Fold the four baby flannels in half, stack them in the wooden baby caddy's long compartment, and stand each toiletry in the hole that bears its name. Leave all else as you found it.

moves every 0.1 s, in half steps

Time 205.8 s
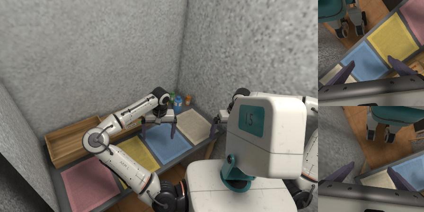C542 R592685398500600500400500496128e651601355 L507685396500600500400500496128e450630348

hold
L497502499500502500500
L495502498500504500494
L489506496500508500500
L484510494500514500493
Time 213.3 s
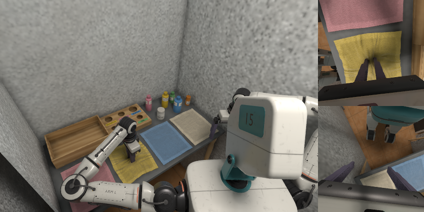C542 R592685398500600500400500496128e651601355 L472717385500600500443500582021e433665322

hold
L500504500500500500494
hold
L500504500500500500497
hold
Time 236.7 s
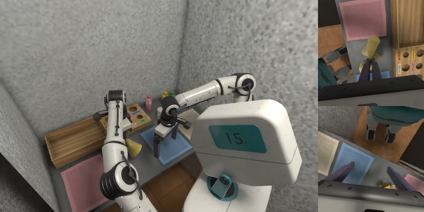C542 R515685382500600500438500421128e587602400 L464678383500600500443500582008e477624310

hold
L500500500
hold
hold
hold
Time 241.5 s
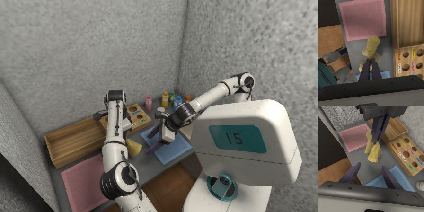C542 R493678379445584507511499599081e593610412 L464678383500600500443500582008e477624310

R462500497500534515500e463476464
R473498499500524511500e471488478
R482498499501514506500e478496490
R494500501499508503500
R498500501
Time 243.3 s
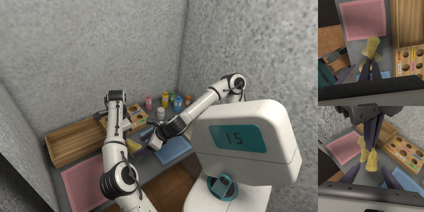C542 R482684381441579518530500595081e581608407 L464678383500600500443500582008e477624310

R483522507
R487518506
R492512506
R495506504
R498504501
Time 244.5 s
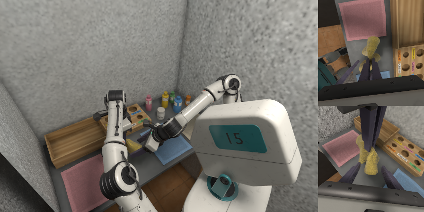C542 R479689382441579518530500595081e578609408 L464678383500600500443500582008e477624310

hold
hold
R500500500500500500486
hold
hold
hold
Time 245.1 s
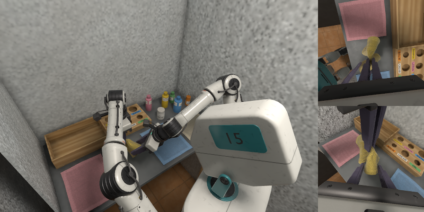C542 R478688382441579518530500595053e578609408 L464678383500600500443500582008e477624310

R500500500500500500487
hold
hold
hold
R500500500500500500490
R500500500500500500490
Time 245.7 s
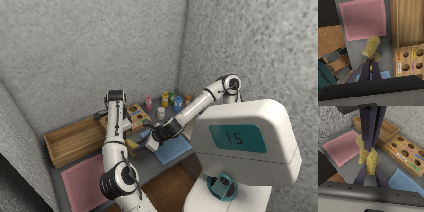C542 R478688382441579518530500595030e578609408 L464678383500600500443500582008e477624310

R500500500500500500497
hold
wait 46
R500500500500500500490
R500500500500500500490
R500500500500500500490
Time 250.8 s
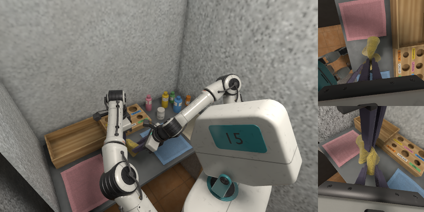C542 R478688382441579518530500595016e578609408 L464678383500600500443500582008e477624310

R500500500500500500497
hold
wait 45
R500500500500500500493
R500500500500500500493
R500500500500500500493
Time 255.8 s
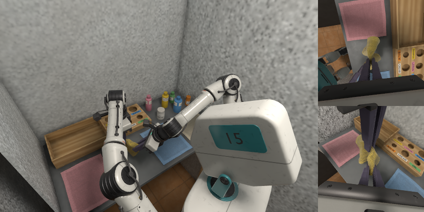C542 R478688382441579518530500595006e578609408 L464678383500600500443500582008e477624310

R500500500500500500494
hold
hold
hold
hold
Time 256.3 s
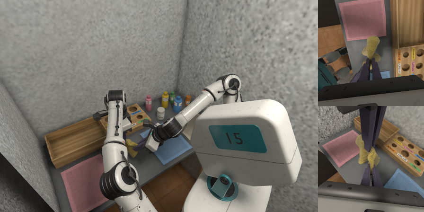C542 R478688382441579518530500595006e578609408 L464678383500600500443500582008e477624310

hold
hold
hold
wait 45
R499500503502496499500 L499500503
R498500505502492499500 L497500503503500501500
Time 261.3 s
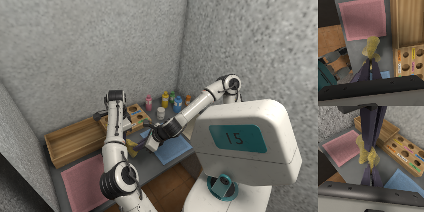C542 R478688383441579518529500596006e578610408 L464678383500600500443500582008e477624310

R493498509502486499500 L494500507503500503500
R491498515504480500500 L491496510504500505500
R491498519506474499500 L489498516506500504500
R489496524508470499500 L487498516508500503500
R487496525508470499500 L487500516509500505500
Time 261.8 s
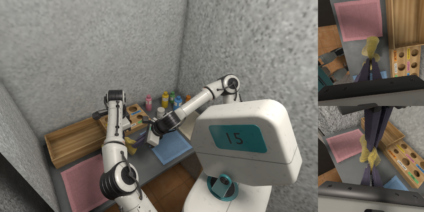C542 R476688386439579511512496599006e581615416 L462678386497600504443495582007e477624310

R485496526507470497500 L487498516507500506500
R484494529509470496500 L487498516507500506500
R484494529512470497500e502524521 L486500519509500505500
R484494529512470497500e499522518 L486500519509500505500
R485494531511470495490 L486500519507500506500
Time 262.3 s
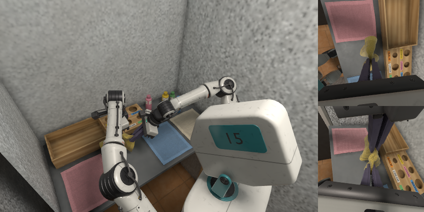C542 R472686395440580499481486597006e581623423 L458677391492599512444485582007e476625310

R484494533511472495500 L486500519507500506500
R482496534513472494500 L485500522509500505500
R480494535515472494500 L486500519509500505500
R480494535515474494500 L486502519507500506500
R483494531513478494500 L488502518506500504500
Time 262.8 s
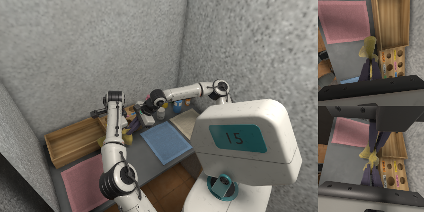C542 R467685404446584494455478587006e576629426 L454678396487597519445477580007e476626311

R485496526511482495500 L492502517505500502500
R491498519507486497500 L493500509503500503500
R494498511506492499500 L496500506
hold
hold
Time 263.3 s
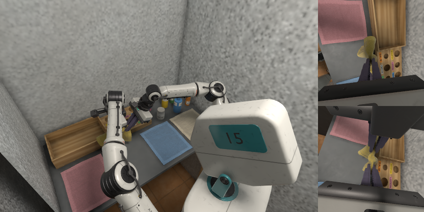C542 R465684409449586494446473580005e573631425 L453678399486597521445474580007e476627312

R500500500500498500500
hold
hold
hold
hold
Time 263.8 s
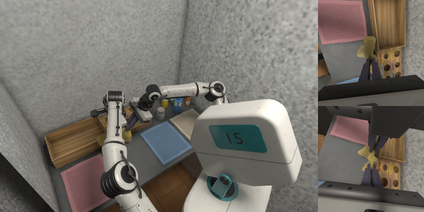C542 R465684409449586494445473579005e573631425 L453678399486597521445474580007e476627312

hold
hold
hold
hold
hold
hold
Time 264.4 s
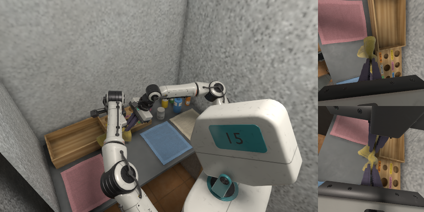C542 R465684409449586494445473579005e573631425 L453678399486597521445474580007e476627312

hold
R504504498499500498500 L502504499e503494497
R509510496 L507510495
R518520492497500497500 L513518490499500498500
R526526489 L520526487497500497500
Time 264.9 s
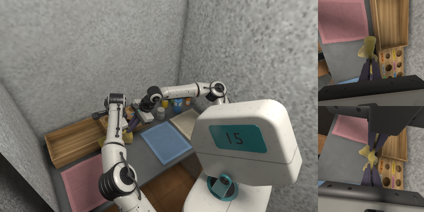C542 R467687408450586493446476580005e574632426 L455681397486597520445475580007e476626310

R530536485494498496500 L526534484497500497500
R532540484494498496500 L529540481497500497500
R533542481496500495500e521506508 L529542481497500497500e492496486
R535542480496500495500e521504508 L529542481494500496500e496498491
R534542479494498496500e519508509 L531540480
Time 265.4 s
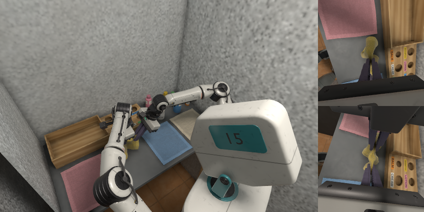C542 R477698403453588489445481581005e580634429 L463692392489598516444480581007e473625306

R532542479494500496500e517510510 L532540478497500497500
R534540477496500495500 L531538476496500495500
R533538475496500495500 L531538476494500496500
R531538471 L531538471
R532536469497498497500 L532534469497500497500
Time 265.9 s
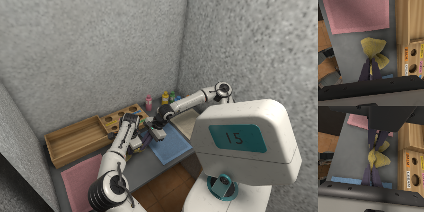C542 R485709396455588486444485582005e584636431 L472703385491599513444484581007e471625303

R534528463497498497500 L532526464e496490480
R535520459497500497500 L533520462e500482476
R534510457 L534512457
R533508455 L533508455
R530506459 L527504458
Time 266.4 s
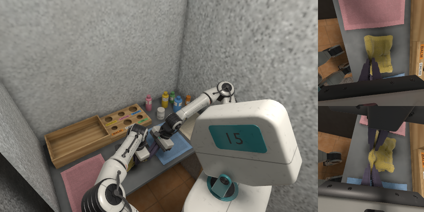C542 R494713384456589485444486582005e587635431 L481707374492599512444485581007e470621296

R524504464e500484491 L524502464
R516502471 L518502475
R510502483 L511502484
R505502491 L503500492
hold
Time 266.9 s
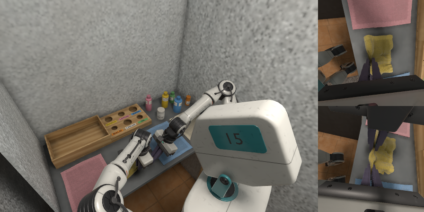C542 R498713379456589485444487582005e587632430 L484707369492599512444485581007e469619291

hold
hold
L500500500497500499497
L500500500500500500506
L500500500500500500500
L500500500500500500522
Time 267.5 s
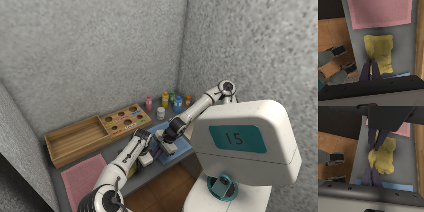C542 R498713379456589484444487582005e587632430 L484707369492599512444486582006e469619291

L500500500e503494503
L500498500497500499513e505494502
L499496498
L497496497500500500510
L486492488
